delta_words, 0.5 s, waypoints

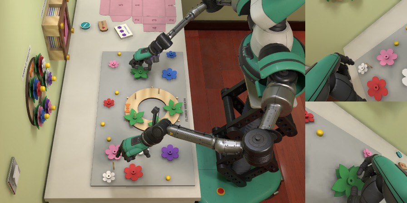R -22 1452 1410, -1 100 0, -98 0 20, 15, tips 17 26 106, 17 68 108, 7 43 74, -10 41 66, -21 40 59. L -44 1346 846, 0 100 -1, 100 0 2, 72, tips 15 12 123, 15 -105 124, 6 -44 75, -10 -40 66, -21 -39 60. Base. Camera 1491, 2 77 64, 100 -2 0

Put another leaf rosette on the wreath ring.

R left 3 down 16 near 6 close 9t501505500i501492500m500500499r500500500l500500500 L right 0 close 1t500500500i500500500m500500500r500500500l500500501 B500500500
